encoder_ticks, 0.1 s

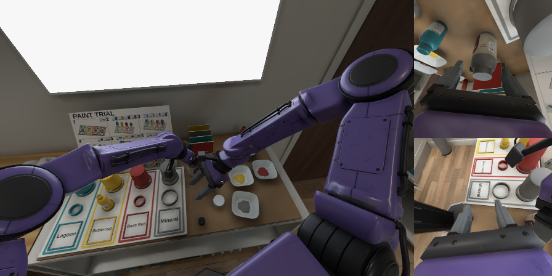R joints 147 40 7 130 25 -27 69, 388 -137 147, 6 70 -71, 100 -9 0, 52. L joints 111 -14 47 68 -35 -33 2, 539 -189 119, 21 -45 -87, 91 42 0, 87. Torso joints 765. Base. Camera 122 -39 684, 63 -33 -70, -47 -88 0
3717,2508,2122,3528,2330,1736,2839,52,3306,1889,2583,2824,1649,1671,2072,87,765,0,0,2048

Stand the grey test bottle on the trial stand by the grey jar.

3717,2508,2122,3527,2330,1735,2839,52,3252,1861,2563,2771,1640,1685,2056,88,765,0,0,2048
